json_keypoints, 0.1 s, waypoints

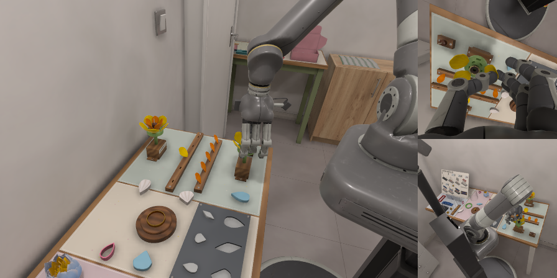R 405 -13 149, 0 0 -100, -63 78 0, 0, tips 0 9 164, 30 46 178, 0 25 177, -30 46 178. Camera 138 591 602, 48 -67 -57, -80 -60 5
{"arm": {"points": [405.8, -13.3, 268.9, 411.7, -21.3, 148.9, 399.1, -5.7, 148.9], "thumb": [0.0, 8.5, 163.9], "index": [30.3, 46.4, 178.0], "middle": [0.0, 24.9, 176.7], "ring": [-30.3, 46.4, 178.2]}}

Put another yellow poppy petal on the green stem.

{"arm": {"points": [407.0, -14.9, 266.9, 413.0, -22.8, 146.9, 400.3, -7.4, 146.9], "thumb": [0.0, 11.6, 162.2], "index": [30.3, 47.2, 178.5], "middle": [0.0, 14.7, 173.5], "ring": [-30.3, 48.1, 178.7]}}
